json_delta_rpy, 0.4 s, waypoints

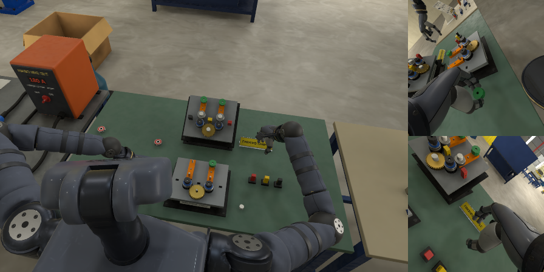R 620 -323 133, 0 0 -100, 94 34 0, 48, tips 15 15 124, 24 78 126, 6 78 125, -10 40 65, -21 39 59. L 407 120 69, 0 0 -100, -19 98 0, 23, tips 15 -27 124, 24 -65 125, 6 -64 125, -10 -40 58, -21 -40 52. Base. Camera -96 -145 938, 67 7 -74, 15 -99 4

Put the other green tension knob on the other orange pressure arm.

{"right": {"position": {"x": -0.4, "y": -0.2, "z": -0.1}, "thumb": {"thumb_x": 0.1, "thumb_y": -0.8, "thumb_z": 0.0}, "index": {"index_x": -0.8, "index_y": 0.4, "index_z": -0.8}, "ring": {"ring_x": 0.0, "ring_y": 0.1, "ring_z": -0.4}, "little": {"little_x": 0.1, "little_y": -0.1, "little_z": -0.4}}, "left": {"position": {"x": 55.2, "y": -70.7, "z": 25.6}, "rotation": {"roll": -0.3, "pitch": 0.2, "yaw": 16.5}, "grip": 0.08, "thumb": {"thumb_x": 2.0, "thumb_y": -19.0, "thumb_z": -6.0}, "index": {"index_x": -2.0, "index_y": 10.0, "index_z": -3.0}, "middle": {"middle_x": 0.0, "middle_y": 8.0, "middle_z": -3.0}, "ring": {"ring_x": -1.0, "ring_y": -1.0, "ring_z": -2.0}, "little": {"little_x": 0.0, "little_y": -1.0, "little_z": -1.0}}, "base": {"forward": -0.2, "left": 0.0, "turn_left": 0.0}}
